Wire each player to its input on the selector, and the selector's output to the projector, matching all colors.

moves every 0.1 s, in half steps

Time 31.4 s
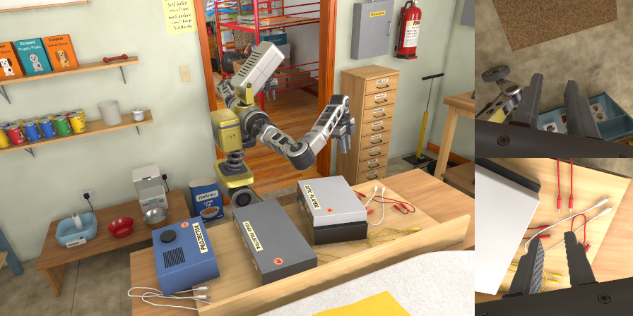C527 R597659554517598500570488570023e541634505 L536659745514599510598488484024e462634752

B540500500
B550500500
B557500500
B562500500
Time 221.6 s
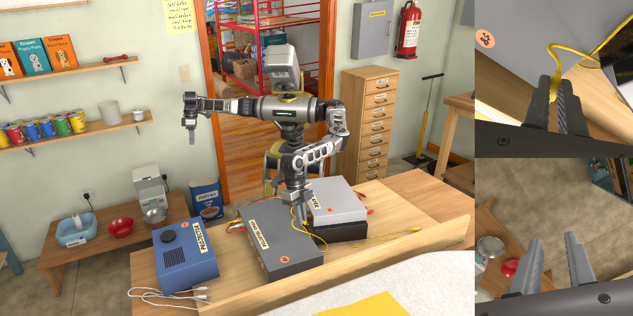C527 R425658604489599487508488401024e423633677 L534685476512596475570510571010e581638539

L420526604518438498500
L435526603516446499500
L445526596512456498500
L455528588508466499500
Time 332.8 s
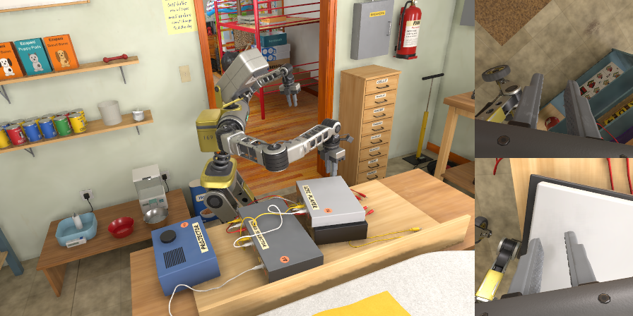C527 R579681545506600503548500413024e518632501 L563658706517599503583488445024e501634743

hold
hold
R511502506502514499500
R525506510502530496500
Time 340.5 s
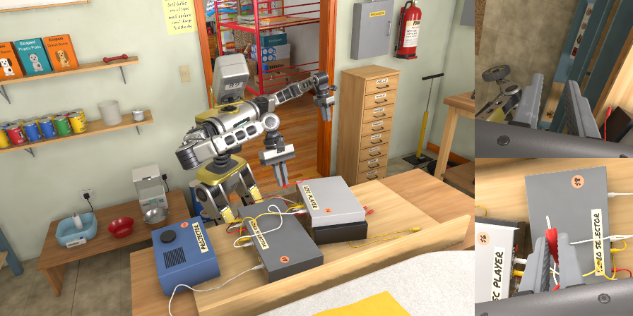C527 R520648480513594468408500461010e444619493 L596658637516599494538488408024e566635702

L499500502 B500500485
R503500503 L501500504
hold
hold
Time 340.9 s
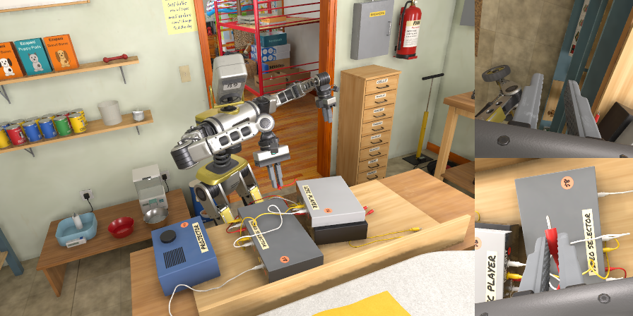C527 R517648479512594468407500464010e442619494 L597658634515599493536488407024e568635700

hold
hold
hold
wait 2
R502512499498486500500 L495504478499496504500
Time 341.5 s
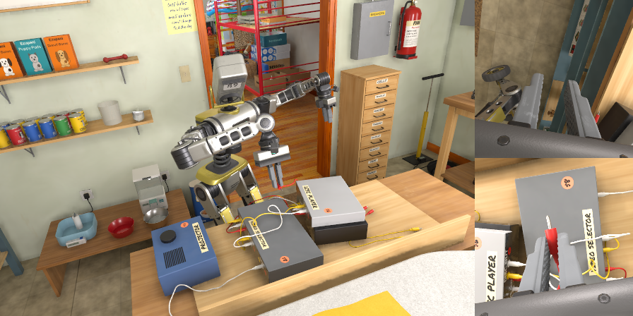C527 R517648479512594468407500464010e442619494 L597658634515599493536488407024e568635700

R505526497498470500500 L488508450498490510500
R508546494497452497500 L480514413496482516500
R510558492495436495500 L476520387493476519500
R512566495495426495500 L472522373491472520500
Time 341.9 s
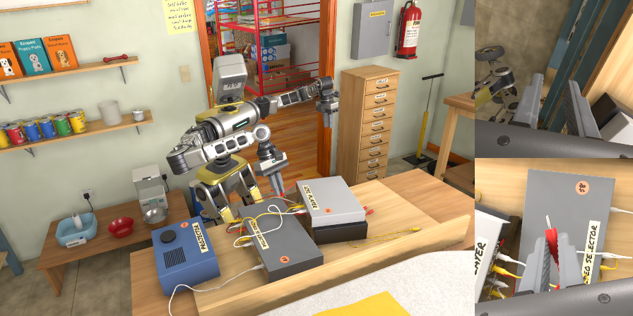C527 R519657478524593471424500435010e436625493 L593661618506599492548490413024e578638686

R512568501495424495500 L470522371491472520500e545514400
R517570515498428493500e469536501 L471522369489472520500e533502401
R524570527498434493500e484528500 L473520368487474519500e525502407
R529564540497446495500 L473520368485474519500
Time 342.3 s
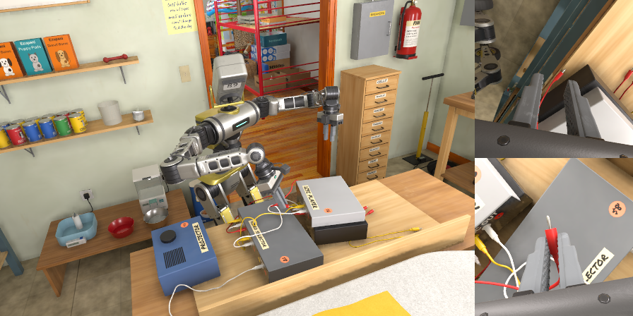C527 R522670480538591484461500408010e429632493 L588665593495599486564492423024e586639665

R531562549499456496500 L475520368485472519500
R532556553499462496500 L475518366483472518500
R530556553501464496500 L475518366482472516500
R526546546500470498500 L475520366482474516500
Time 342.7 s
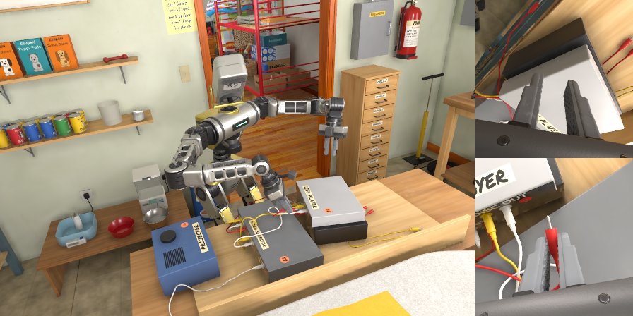C527 R529684492545589498496500400010e432637492 L581670562485595472580495440024e587643644

R520536534500476498500 L476520364480474516500
R512518519 L476520364480474514500
R504506507500496500500 L478518365478472513540
L480518365477472511540
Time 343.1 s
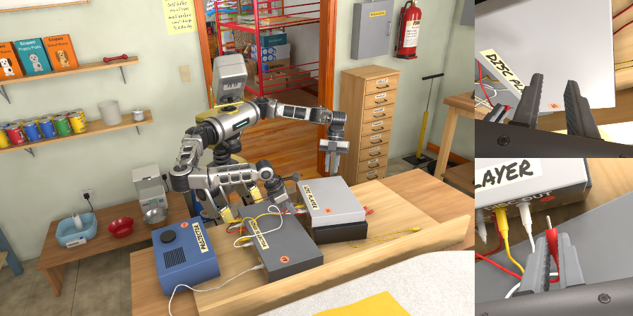C527 R532689496545589503507500400010e435640492 L576674533481588456590498457033e582647626

L482518366477474511540
L481516368477474509525
L481518376478474507500
L488530406483480504500
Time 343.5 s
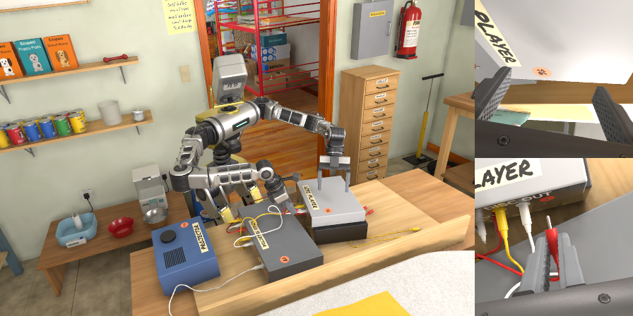C527 R532689496545589503507500400010e435640492 L571678505485579441597500475088e573650608

L496544441489488503500
L502546474494494501500
L504542493
L504534501
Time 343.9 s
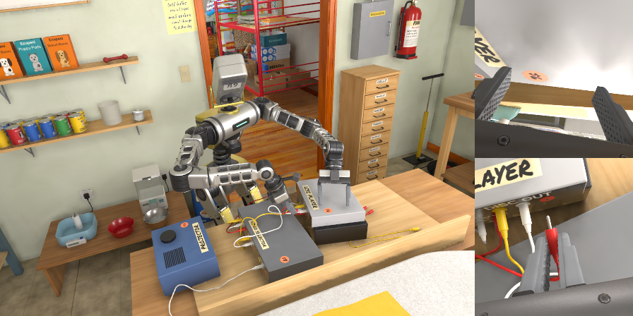C527 R532689496545589503507500400010e435640492 L570687497487576436598500481088e569654604

L504526501
L502526500
hold
hold
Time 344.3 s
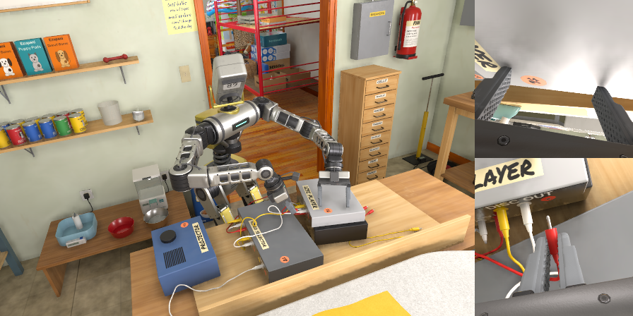C527 R532689497545589503507500400010e435640492 L570688497487574434598500481088e569655604

R500502498
hold
hold
hold
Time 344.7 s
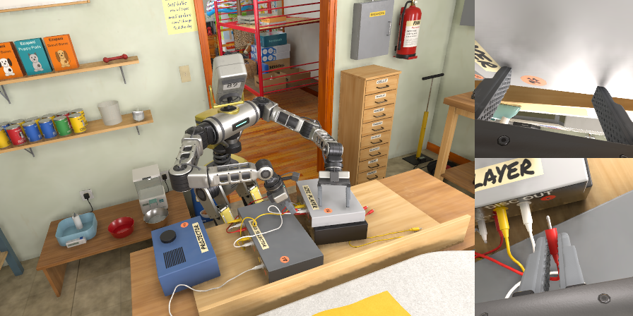C527 R532689497545589503507500400010e435640492 L570688497487574434598500481088e569655604

hold
hold
hold
hold
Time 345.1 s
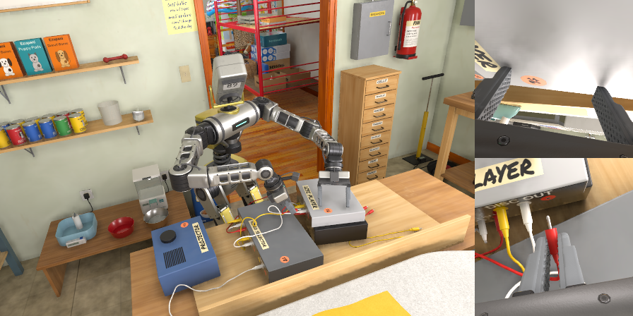C527 R532689497545589503507500400010e435640492 L570688497487574434598500481088e569655604

hold
hold
hold
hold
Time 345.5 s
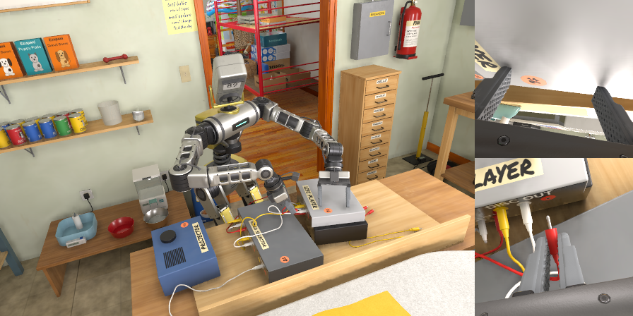C527 R532689497545589503507500400010e435640492 L570688497487574434598500481088e569655604

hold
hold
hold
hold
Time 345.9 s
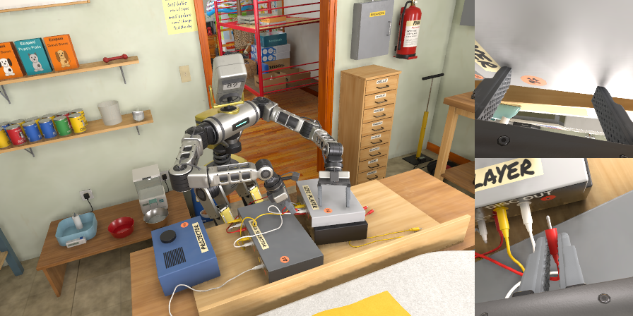C527 R532689497545589503507500400010e435640492 L570688497487574434598500481088e569655604

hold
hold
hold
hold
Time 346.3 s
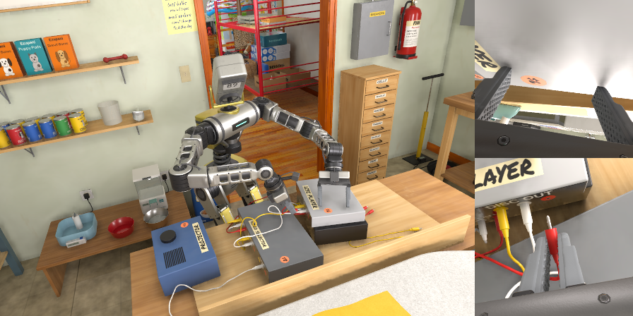C527 R532689497545589503507500400010e435640492 L570688497487574434598500481088e569655604

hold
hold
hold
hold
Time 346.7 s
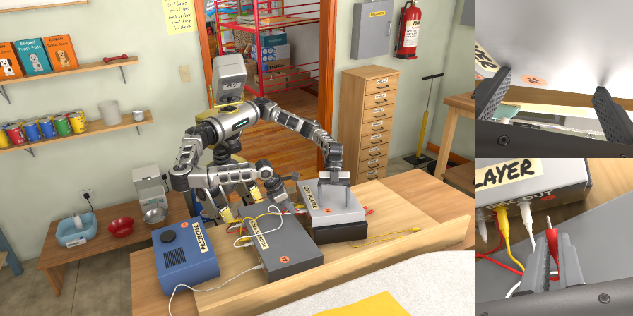C527 R532689497545589503507500400010e435640492 L570688497487574434598500481088e569655604

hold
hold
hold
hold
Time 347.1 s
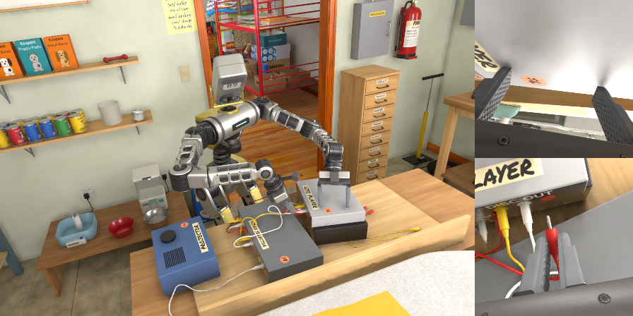C527 R532689497545589503507500400010e435640492 L570688497487574434598500481088e569655604

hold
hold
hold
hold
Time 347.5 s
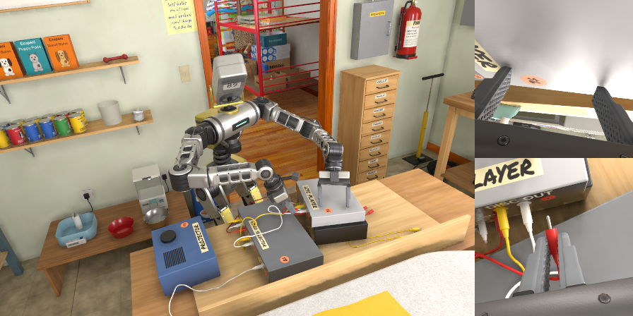C527 R532689497545589503507500400010e435640492 L570688497487574434598500481088e569655604

R498482508501498494500 L502510500
R495460519501498488500 L502494500504500499460
R492438533502496484500 L502472500502500499460
R493422546503496480500 L502452509502502500460
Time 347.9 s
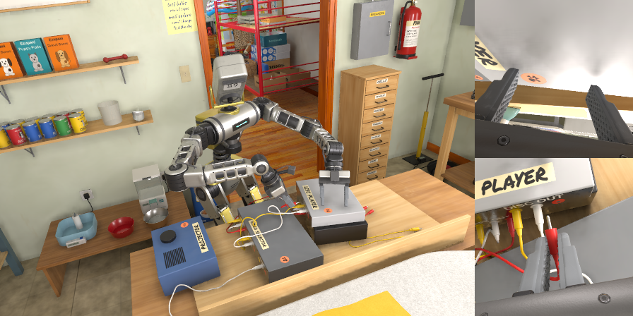C527 R531681500552586505509500400010e431638492 L570686497488576436598500481058e569653604

R499412564502494474500 L507452547507510498466
R509410579503494472500e481478503 L516466586514516495500
R517412591505492472500e496478501 L521474614518522492500
R520414596505492472500e508478500 L523478625521524491500
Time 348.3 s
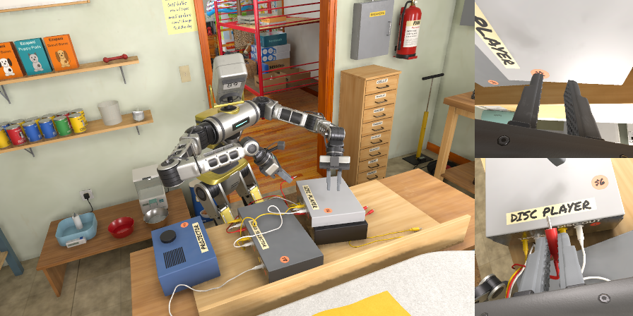C527 R532662516567574509513500401010e426634493 L573677513484581444596499471024e577649614

R520414596505492470500 L522484629521526489500
R520412596505492470500 L524482629519526488500
R520412596505492470500 L524480629519526488500
R522412596505494470500 L524482629519526488500
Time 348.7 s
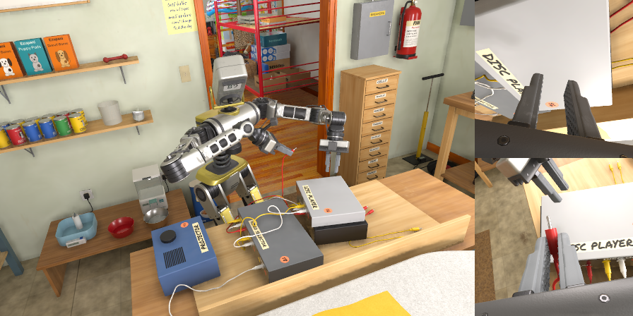C527 R536644537580558515518500402010e432630493 L578673540483589459589496454024e584647631

R523408590507494471500 L524482629520526486500
R527404583507494473500 L526482630518526484500
R535396568506496475500 L526482628516526483500
R545390552506498477500e568452515 L526482628516526483500
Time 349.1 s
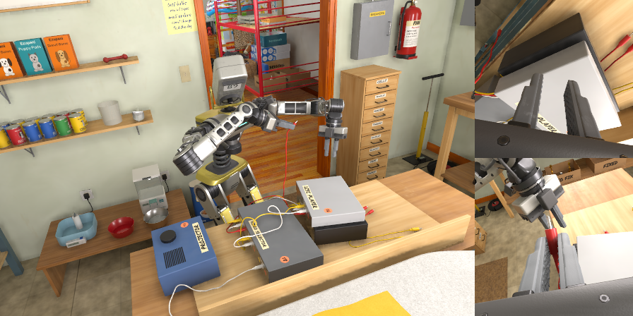C527 R542623554589540520522500402010e445623494 L583670567487595473578493438024e587643649

R551388533505500479500e561450519 L526480628516526483500
R555386518503502480500e556454522 L526480630515526483500
R560386509502502482500e557456528 L528482628513526483500
R561386505504504484500e552456529 L528480628513528481500
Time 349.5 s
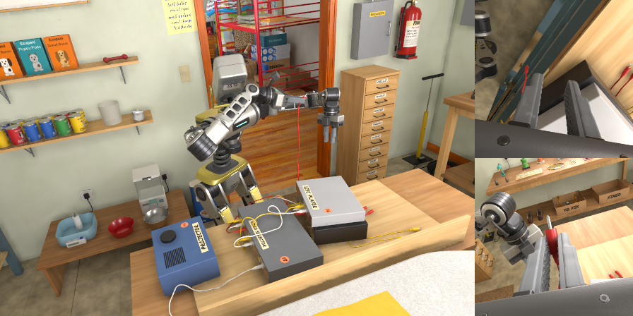C527 R554599559594526521522500402010e458612498 L588665593495599484564491424024e585639668

R558386498504504484500e548458532 L528478627511528480500
R556388491501504486500e543460535 L527478624511526480500
R548400481503504488500e534466531 L526480622509526480500
R541414475502504490500 L526482613509524482500
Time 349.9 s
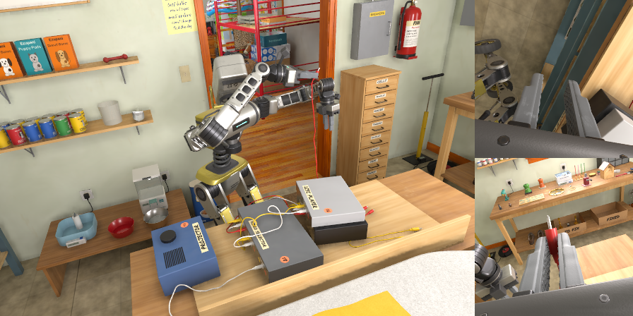C527 R566576558597517519519500402010e467604506 L594661620508599491546488412024e576636689

R533424467502504492500 L519484589506518485500
R530430462501504494500 L514490561505512489500
R527434457501504494500 L507496531503508495500
R526438455499504494500
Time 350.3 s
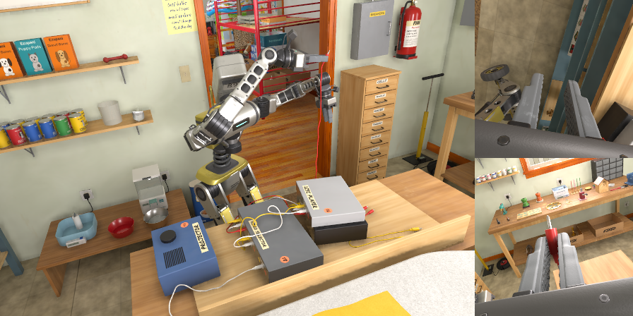C527 R572560550598513516517500401010e472599511 L597659634515599493536488407024e568634700

R525440450499504496500 L500500500500500500500
R523440450500504498500
R523438450501504496500
R522438452501504496500
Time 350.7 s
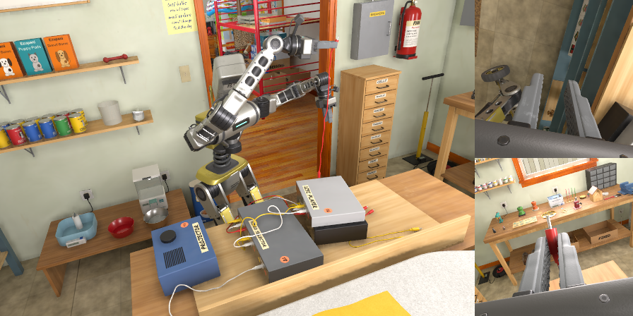C527 R577549541598511514515500401010e476594518 L597659634516599493536488407024e567634700

R521448456501504496500
R517458465500504498500
R510476478
hold
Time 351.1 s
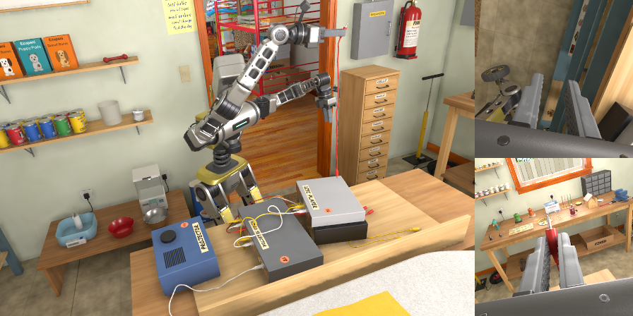C527 R581538533599509512512500401010e481589527 L597659634516599493536488407024e567634700

hold
hold
hold
hold
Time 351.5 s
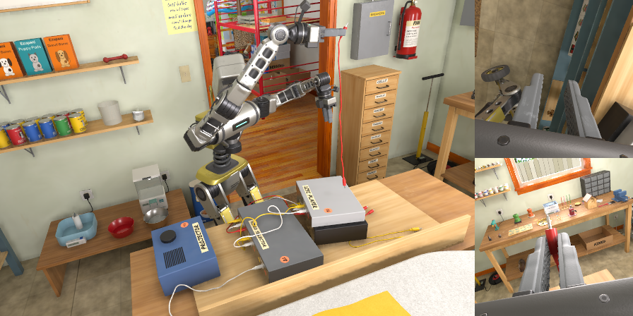C527 R581538533599509512512500401010e481589527 L597659634515599493536488407024e567634700

hold
hold
hold
hold
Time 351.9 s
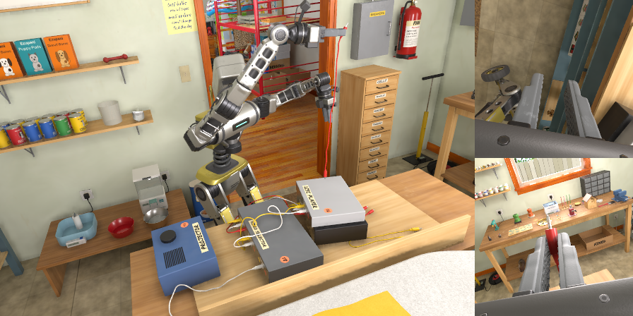C527 R581538533599509512512500401010e481589527 L597659634515599493536488407024e567634700

hold
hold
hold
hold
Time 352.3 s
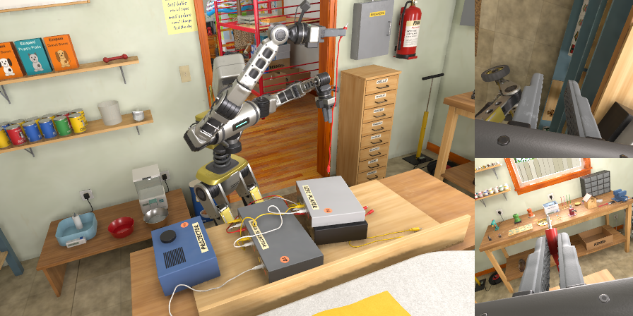C527 R581538533599509512512500401010e481589527 L597659634515599493536488407024e567634700

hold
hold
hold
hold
